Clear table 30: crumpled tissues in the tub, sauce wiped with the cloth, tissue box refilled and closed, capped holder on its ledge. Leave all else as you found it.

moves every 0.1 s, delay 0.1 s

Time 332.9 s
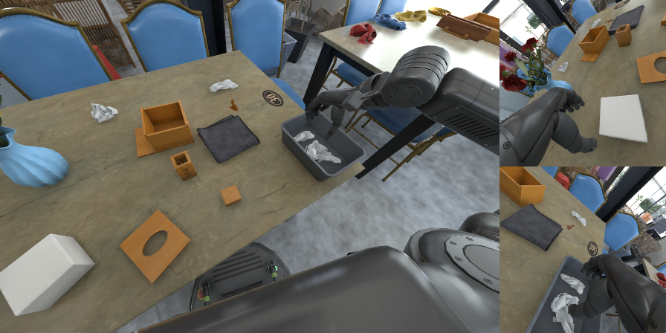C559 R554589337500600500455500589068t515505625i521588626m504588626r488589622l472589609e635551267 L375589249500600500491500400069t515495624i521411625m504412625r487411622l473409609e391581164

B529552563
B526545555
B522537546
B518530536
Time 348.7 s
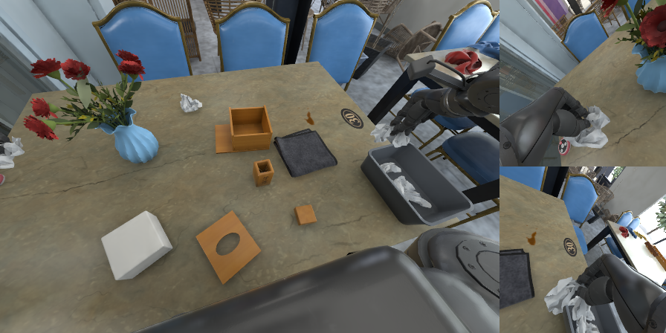C559 R600579324499600500551500586000t516539624i522551626m503545625r488547621l472588610e633536237 L363582307499600501521501402000t516460625i522447626m503453626r487453622l472451609e364544205

R546535488500515499500 L527508446499510500500e513539454
R537539491500512500500 L527512448499510500500e516542455
R527544494500509500500e500502497 L526514451499509499500
R516542497500505499500e502505503 L522513458499508499500
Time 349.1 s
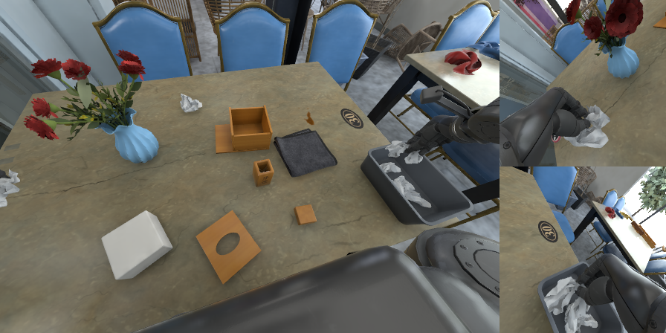C559 R618592319500600500567500574000t516539624i522551626m503545625r488547621l472588610e631532228 L373585286499600501509502400000t516460625i522447626m503453626r487453622l472451609e368559187

R507537499500503499500 L517511466499506499500
R502526500 L511507478499504500500
L505504490
R499503501
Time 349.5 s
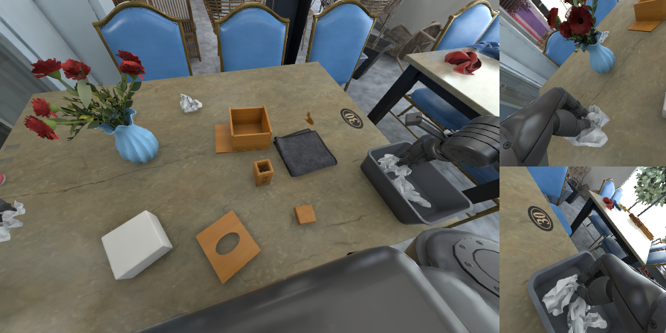C559 R622607318500600500571500570000t516539624i522551626m503545625r488547621l472588610e632534230 L380589273499600501501501400000t516460625i522447626m503453626r487453622l472451609e374570176

hold
L499500501
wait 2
R499500502 L499500501
L498501502
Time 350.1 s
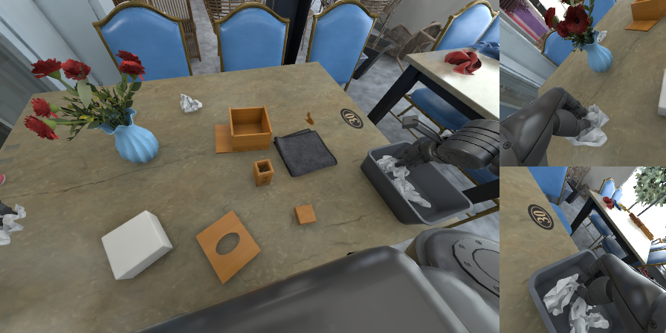C559 R622608318500600500571500570000t516539624i522551626m503545625r488547621l472588610e632534230 L381589272499600501500501400000t516460625i522447626m503453626r487453622l472451609e375570176

R499500503
R500500502
hold
hold
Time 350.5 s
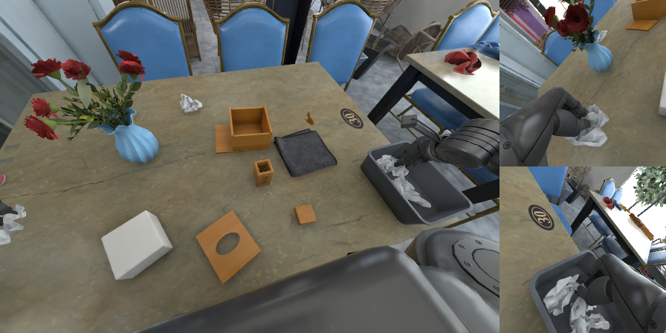C559 R622608318500600500571500570000t516539624i522551626m503545625r488547621l472588610e632534231 L380590272499600501500501400000t516460625i522447626m503453626r487453622l472451609e375570176

hold
Rt503533482i497479490m502493495r500502501
R500498501t501515493i498496498m501507500r498512503l501502499
Rt499484500i500522501m499530503r497532503
R500497501t499466501i500533500m500539502r498537500l500503499
